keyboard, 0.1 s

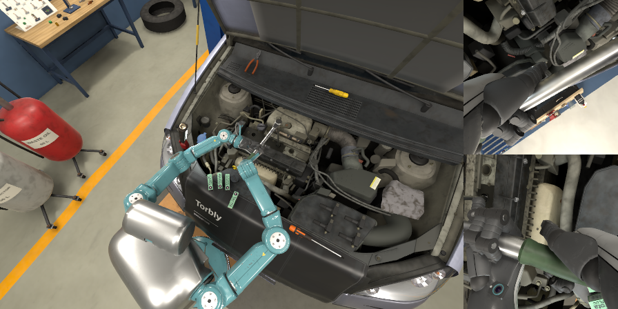R -3 963 520, -31 33 89, 32 92 -22, 0, tips 54 100 78, 22 54 89, 5 43 75. L 110 907 522, 77 -55 -34, -45 -83 34, 0, tips 65 -96 79, 22 -39 60, 5 -39 57. Base. Camera 2006, -6 88 48, 100 7 0

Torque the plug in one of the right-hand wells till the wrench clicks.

R> a2 w3 e1 index 0 -1 0 L> a3 f1 w1 e2
